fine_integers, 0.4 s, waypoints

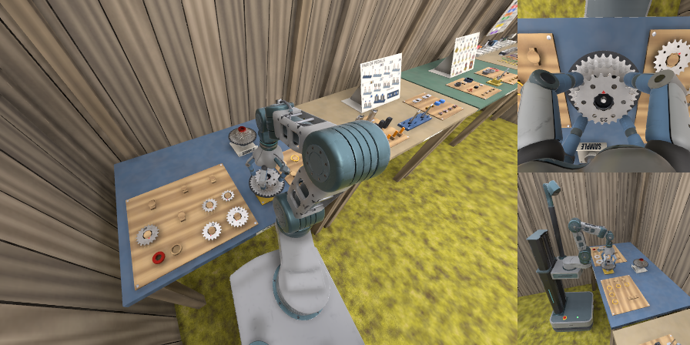R 439 -27 116, 0 0 -100, 55 84 0, 91, tips 0 -55 157, 55 0 157, 0 54 157, -55 0 157. Base. Camera 14 140 673, 62 -19 -76, -30 -95 0
43933,-2715,11604,8966,30070,-6,9077,0,-5537,15728,5497,0,15729,0,5440,15734,-5465,0,15739,0,0,0

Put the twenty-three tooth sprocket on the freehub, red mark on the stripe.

43787,-2749,11452,8971,30073,-6,7584,0,-5050,15639,4692,0,15629,0,4698,15636,-4691,0,15641,1,0,-1
